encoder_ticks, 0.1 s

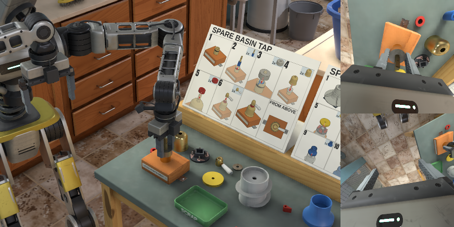R joints 121 16 -85 98 -59 98 -95, 341 -6 341, 0 0 -100, 0 100 0, 110. L joints 88 69 -99 110 85 -80 60, 400 316 79, 0 0 -100, -30 95 0, 41. Torso joints 394. Base. Camera 1459 -408 1052, -69 48 -55, 57 82 0
3421,2236,1077,3162,1380,3165,968,110,3051,2827,917,3304,3018,1140,2731,41,394,0,0,2048

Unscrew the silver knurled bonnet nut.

3423,2235,1079,3159,1382,3168,967,110,3054,2827,917,3304,3020,1136,3050,31,392,0,0,2048
